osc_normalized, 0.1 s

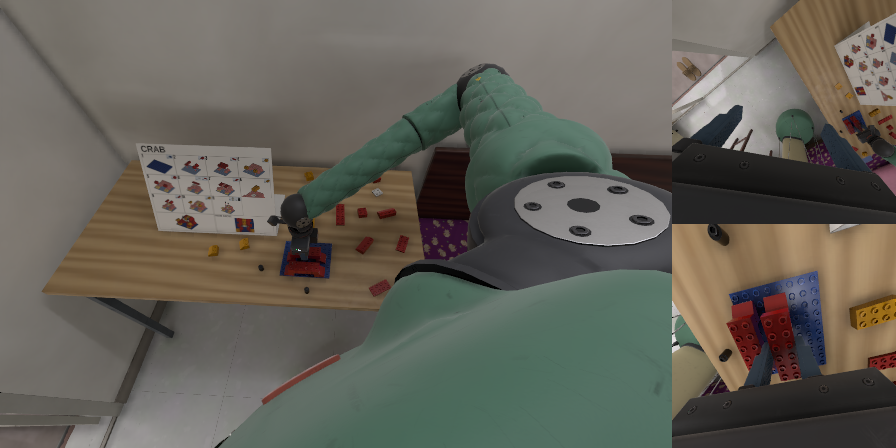R 521 -252 777, 0 -1 -100, 73 -68 0, 31. L 733 323 1315, 0 0 -100, 0 -100 0, 110. Head -39 54. Camera 119 -46 1551, 44 -37 -82, -63 -78 1

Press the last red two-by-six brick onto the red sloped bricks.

[0.001, -0.003, -0.001, 0.000, 0.000, 0.000, 0.99, 0.000, -0.001, 0.000, 0.000, 0.000, 0.000, -1.00, 0.000, 0.000]
